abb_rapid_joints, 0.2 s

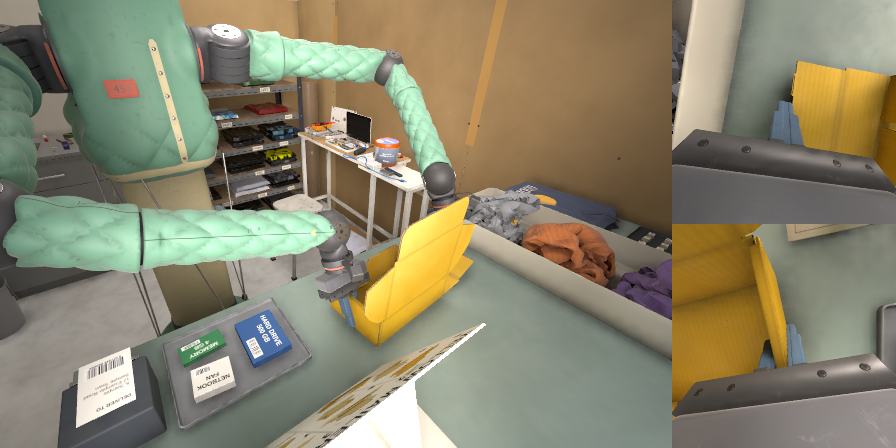R joints 75 4 -106 89 50 -72 91, 710 234 20, 40 4 -91, 11 -99 0, 9. L joints 63 82 -94 103 58 -41 38, 670 626 35, 44 5 -90, 2 -100 -5, 0. Torso joints 761. Base. Camera 1095 -70 560, -71 47 -51, 55 83 0
T_ROB_R: MoveAbsJ [74.9,3.8,-106.2,88.7,50.0,-72.1,90.6], vmax, fine, tool0;
T_ROB_R: g_MoveTo 9.4;
T_ROB_L: MoveAbsJ [63.5,81.6,-93.9,103.2,58.5,-40.7,38.0], vmax, fine, tool0;
T_ROB_L: g_MoveTo 0.0;
Set_torso [761.3];
Set_base [0.0,0.0,0.0];

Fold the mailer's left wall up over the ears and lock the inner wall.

T_ROB_R: MoveAbsJ [74.7,3.6,-106.4,88.5,49.3,-72.0,91.1], vmax, fine, tool0;
T_ROB_R: g_MoveTo 8.4;
T_ROB_L: MoveAbsJ [63.1,82.0,-92.9,104.2,57.8,-40.9,46.0], vmax, fine, tool0;
